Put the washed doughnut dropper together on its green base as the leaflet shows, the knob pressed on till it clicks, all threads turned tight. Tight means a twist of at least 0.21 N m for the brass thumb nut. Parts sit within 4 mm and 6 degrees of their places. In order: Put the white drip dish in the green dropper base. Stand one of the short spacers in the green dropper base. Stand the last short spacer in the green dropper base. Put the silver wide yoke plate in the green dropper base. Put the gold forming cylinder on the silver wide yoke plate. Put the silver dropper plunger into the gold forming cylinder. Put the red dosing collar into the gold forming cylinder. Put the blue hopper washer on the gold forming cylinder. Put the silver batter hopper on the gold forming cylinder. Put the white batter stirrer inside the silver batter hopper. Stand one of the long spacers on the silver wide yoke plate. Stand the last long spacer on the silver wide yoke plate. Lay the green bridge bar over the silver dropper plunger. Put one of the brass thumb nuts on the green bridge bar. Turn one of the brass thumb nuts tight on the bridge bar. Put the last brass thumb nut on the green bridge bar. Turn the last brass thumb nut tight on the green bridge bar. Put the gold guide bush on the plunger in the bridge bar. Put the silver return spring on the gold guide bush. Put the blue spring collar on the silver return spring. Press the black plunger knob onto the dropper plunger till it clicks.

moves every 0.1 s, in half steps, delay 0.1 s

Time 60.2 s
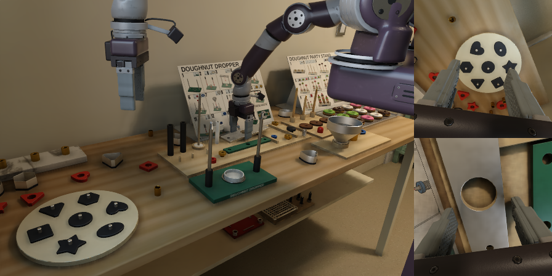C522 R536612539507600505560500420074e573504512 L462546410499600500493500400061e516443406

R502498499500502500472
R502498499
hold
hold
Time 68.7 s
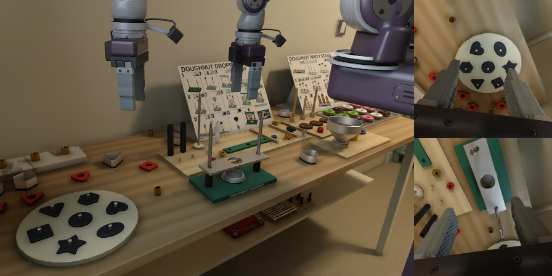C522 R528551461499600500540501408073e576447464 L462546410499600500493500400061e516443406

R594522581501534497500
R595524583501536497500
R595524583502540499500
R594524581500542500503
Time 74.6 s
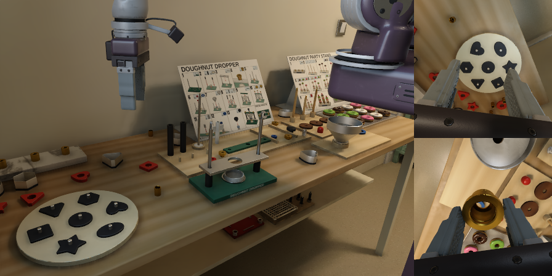C522 R647560541500600501403500526053e646438526 L462546410498600500493500400061e516444406

R459410478500482500500
R429438461500470500500
R407466451498458501500e450478437 Le500498500
R395486447498450501500
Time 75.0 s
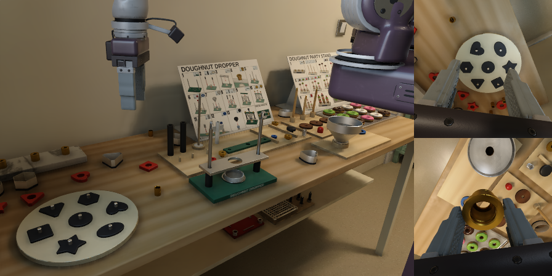C522 R636543535501600501400501510053e639423508 L462546410498600500493500400061e516444406

R391494445499444503500
R392494442498440504500
R392494442498440504500
R392494442498442504500
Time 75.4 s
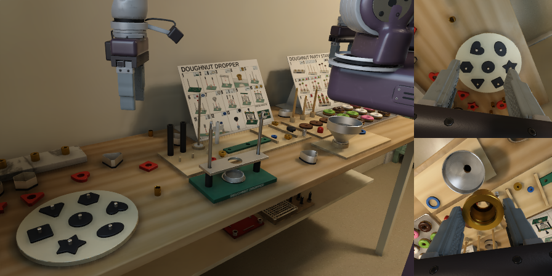C522 R613542523502600501405502468053e627422498 L462546410498600500493500400061e516444406

R392494442497444502500
R392494439497444502500
R393494436498448504500
R395496433498450504500
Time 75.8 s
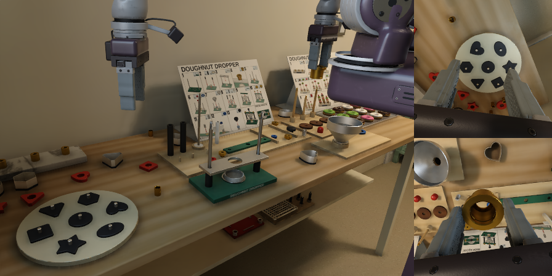C522 R589541510502600501427502432053e616422491 L462546410498600500493500400061e516444406

R399496431497454502500
R401494427498458501500
R402494424499460503500
R405494422498462504500
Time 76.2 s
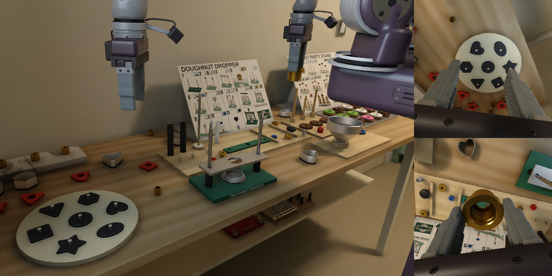C522 R567540495501600502453502412053e604425483 L462546410498600500493500400061e516444406

R408494418497466502500
R408494415498468501500
R410494414498470501500
R412494413498474504500
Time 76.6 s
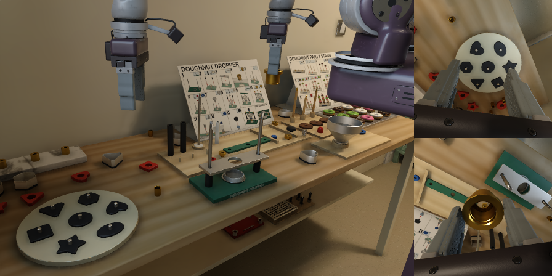C522 R547539477501600502477502403053e594430475 L462546410498600500493500400061e516444406

R413498415498476504500
R419506421498480501500
R434538435498484501500
R450572453499488503500
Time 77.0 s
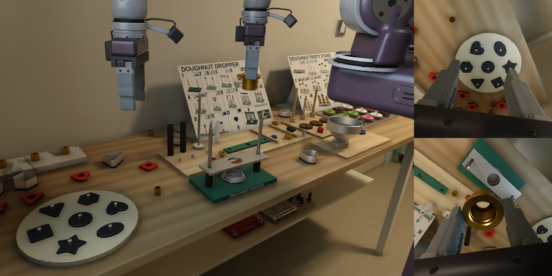C522 R528540459501600501493502400053e583439465 L462546410498600500493500400061e516444406

R475598475
R495614491
R502618499
R503612501
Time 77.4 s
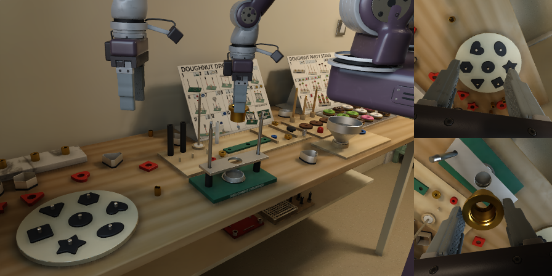C522 R523562454501600501497501400053e572455461 L462546410498600500493500400061e516444406

R503598501
R503584501
R504564500
R504544500
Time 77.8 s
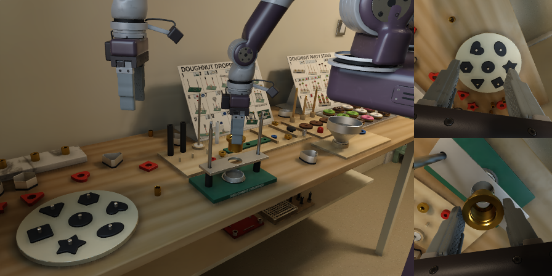C522 R523583454501600501497501400053e566471460 L462546410499600500493500400061e516444406

R502522499
R503506501
hold
hold
hold
